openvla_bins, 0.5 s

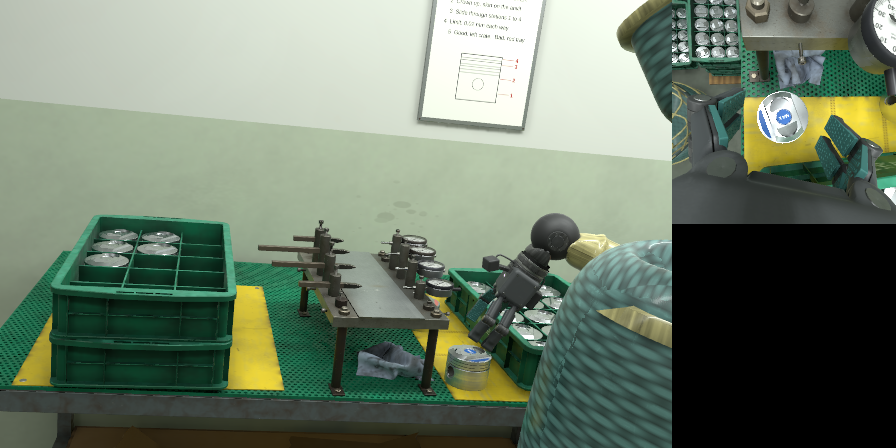R 277 206 1390, -55 79 26, 15 -22 96, 98. Camera 1368, 11 -97 -23

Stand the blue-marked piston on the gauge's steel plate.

118 160 138 128 129 128 223
